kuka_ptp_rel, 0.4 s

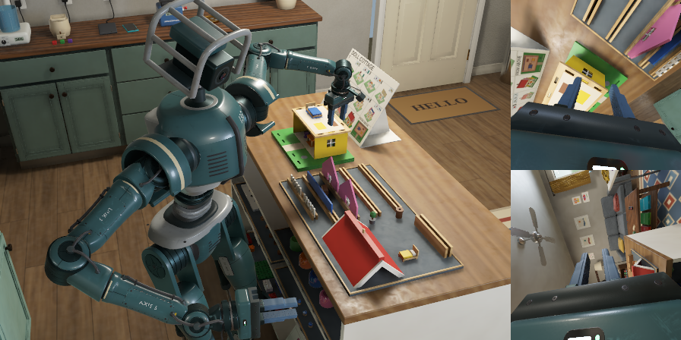R joints 39 84 -68 109 43 29 -61, 489 -287 275, 74 68 -1, -1 0 -100, 24. L joints 80 125 -93 96 -93 82 -47, 114 676 210, -10 8 -99, -31 -95 -4, 52. Torso joints 471. Base. Camera 943 -1068 1213, -48 69 -54, 83 56 -2

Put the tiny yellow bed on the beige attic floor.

R: PTP_REL {A1 0.06, A2 0.08, A3 0.03, A4 0.08, A5 -0.02, A6 -0.06, A7 0.09}
L: PTP_REL {A1 1.12, A2 -7.52, A3 -1.07, A4 8.08, A5 -1.28, A6 0.03, A7 27.04}
